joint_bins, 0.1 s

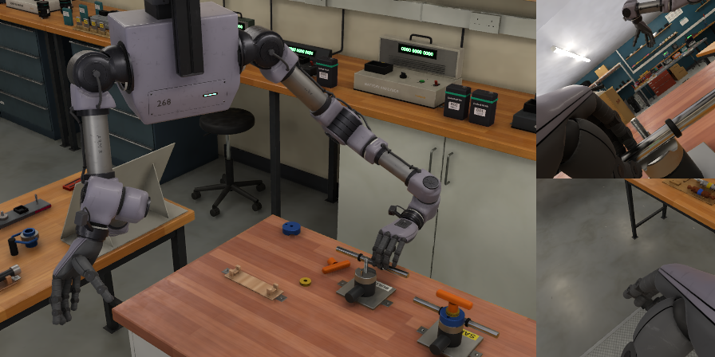R joints 12 6 115 -21 -106 128, 490 -385 1209, 69 5 -73, -42 -78 -45, 96, tips 15 -12 123, 26 105 124, 5 106 125, -16 106 122, -40 102 103. L joints 2 43 63 119 -81 -106, 383 394 1015, 22 -53 -82, -32 76 -57, 11, tips 15 -32 124, 21 -57 125, 5 -60 125, -12 -57 121, -30 -54 109. Torso joints 716. Base. Camera 1637 -525 2024, -81 39 -44, 44 90 -2

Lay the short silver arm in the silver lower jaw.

128 128 128 128 128 128 255 128 128 128 128 128 128 128 128 128 128 128 128 128 128 128 128 127 128 127 128 128 0 128 128 128 128 128 128 128 128 128 128 128 128 128 128 128 128 128 128 128
